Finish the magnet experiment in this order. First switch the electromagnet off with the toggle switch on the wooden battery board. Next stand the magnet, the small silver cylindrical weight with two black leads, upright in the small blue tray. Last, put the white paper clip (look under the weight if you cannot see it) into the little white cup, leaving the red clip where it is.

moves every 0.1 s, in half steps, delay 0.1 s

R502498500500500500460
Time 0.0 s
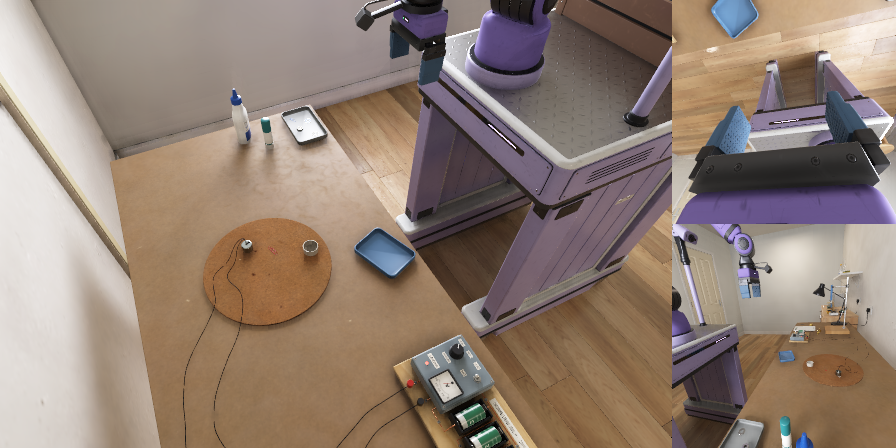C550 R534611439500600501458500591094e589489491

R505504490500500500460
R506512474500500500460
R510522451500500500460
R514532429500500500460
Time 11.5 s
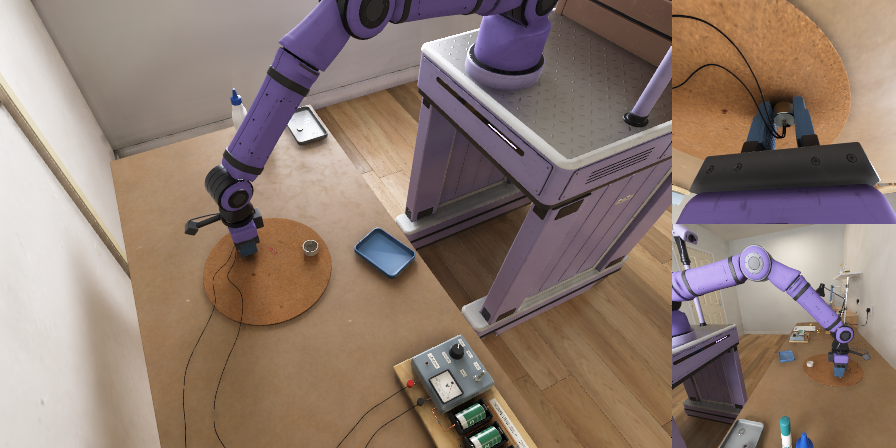C550 R444702403500600500458500591024e509582447

R500498502
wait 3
R504480500
R506456500
R512426501
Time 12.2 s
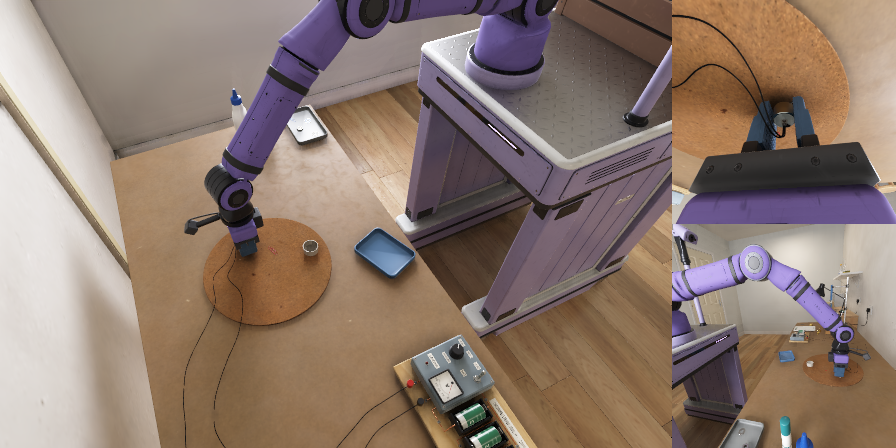C550 R444701403500600500458500591024e509581447

R522410500
R542408497e527410510
R564420497e534410507
R585444497
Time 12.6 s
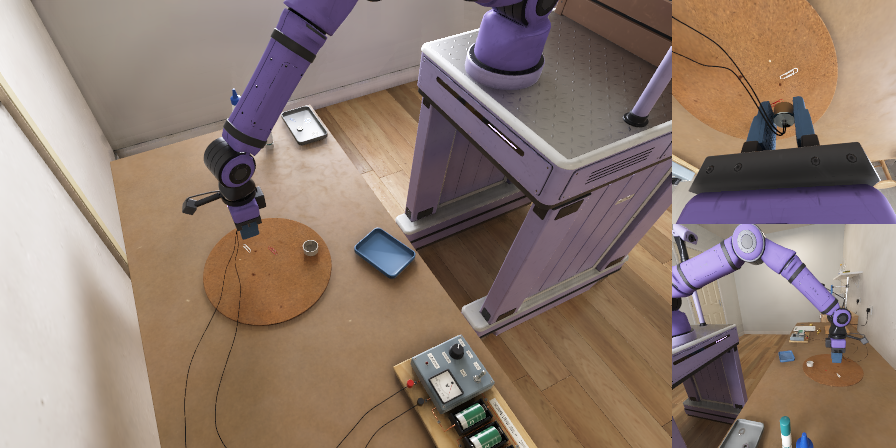C550 R449683403500600500458500591024e513564449

R599468496
R605486495
R609496495
R611500495
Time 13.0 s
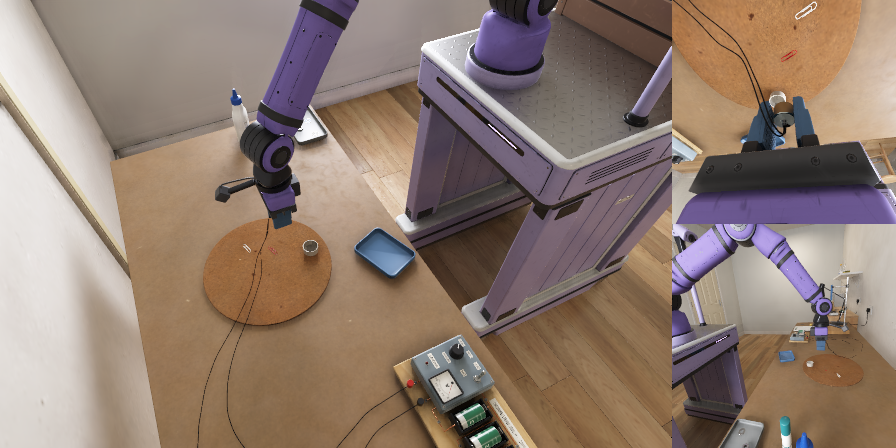C550 R470675401500600500458500591024e524547447

R609500495
R607502495
R607506495
R605514495
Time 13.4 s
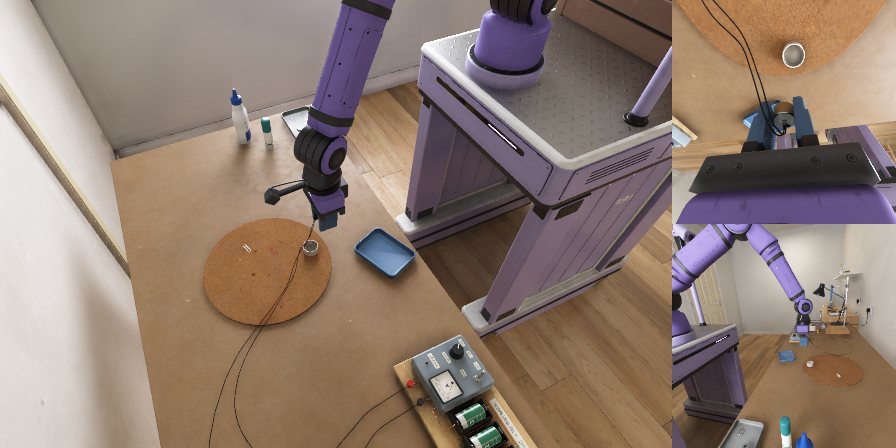C550 R493676399500600500458500591024e534539442

R601526494
R589544495
R574558498
R548552500
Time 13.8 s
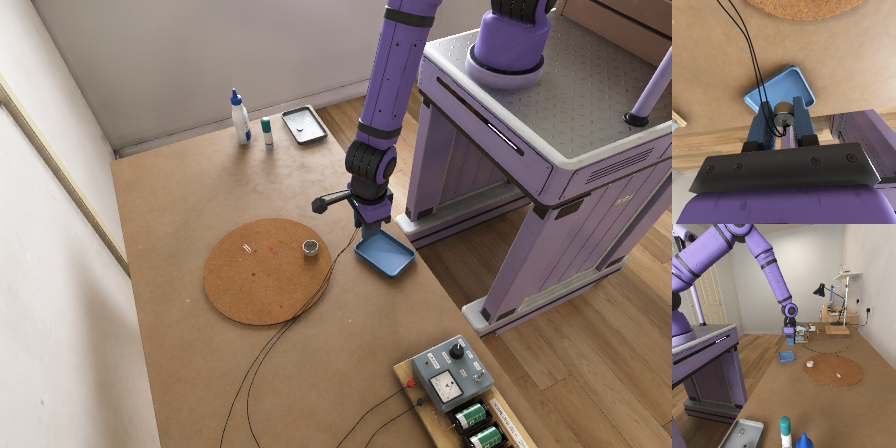C550 R515683397500600500458500591024e544538434

R526536500
R514518499
hold
hold
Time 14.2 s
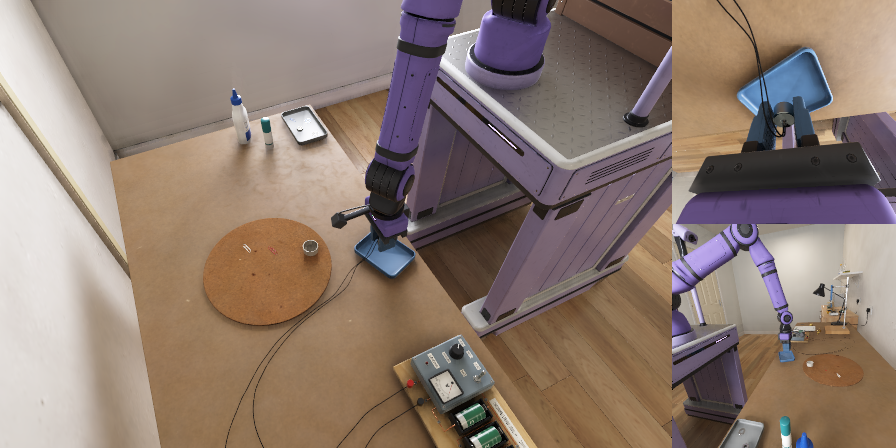C550 R522692397500600500458500591024e545544428

R500498502
hold
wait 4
R504510504
R505522506
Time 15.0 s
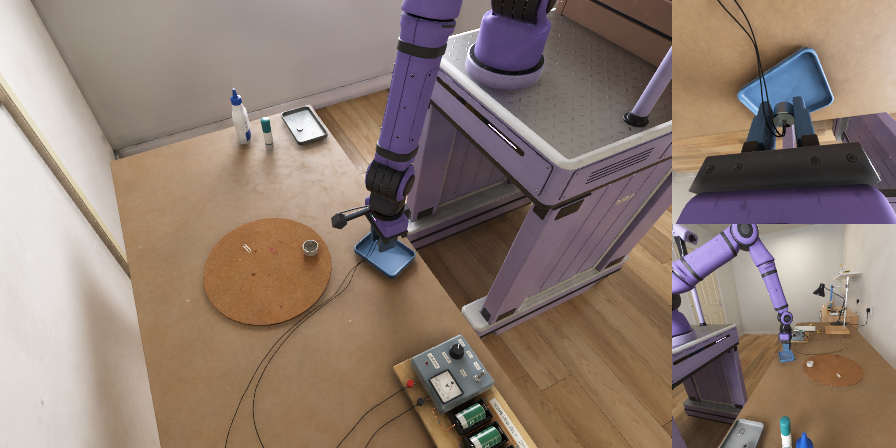C550 R522692397500600500458500591024e545544428

R507532507
R510534505
R510530505
R506522502
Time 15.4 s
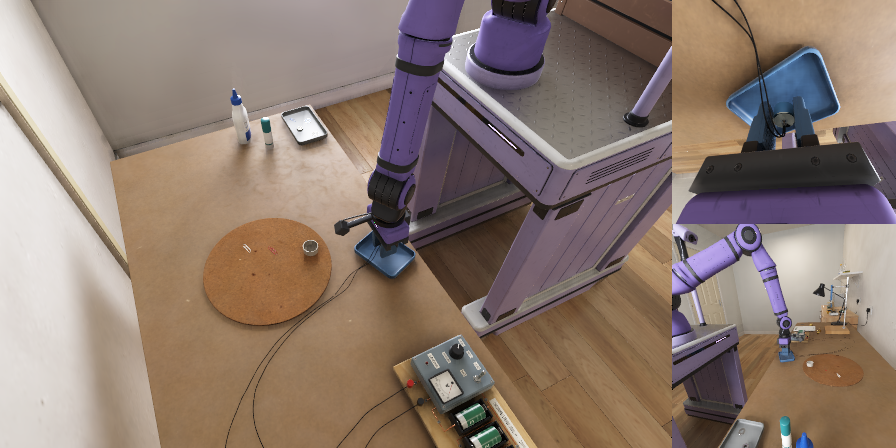C550 R524699398500600500458500591024e544549425

R504516500
R502512502
hold
R502504502
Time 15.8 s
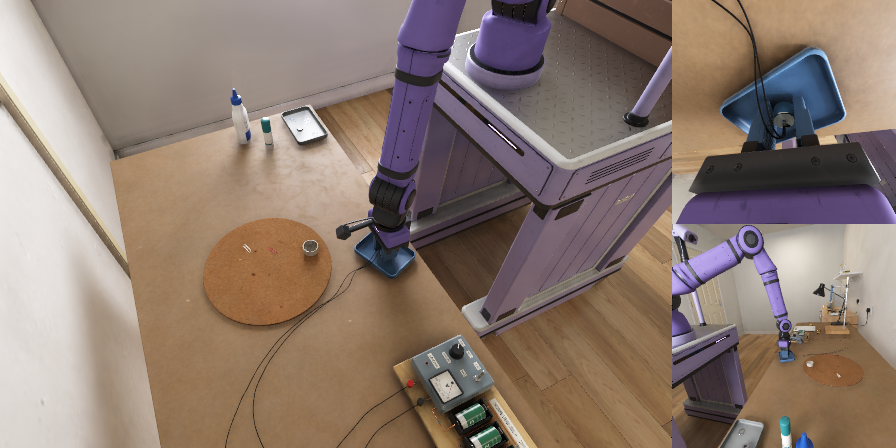C550 R524702398500600500458500591024e543552424

hold
hold
R502498500
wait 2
R500498502
R500498502500500500514
hold
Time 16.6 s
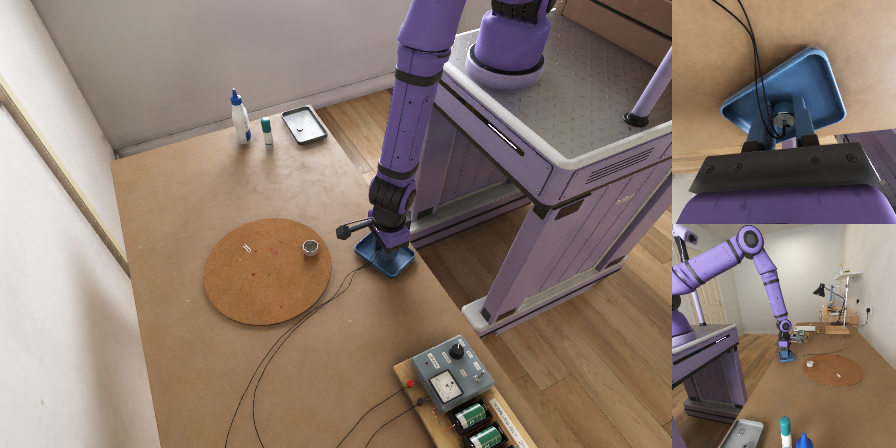C550 R524702398500600500458500591024e544552424

hold
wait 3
R502482502
R502462502
R500440502
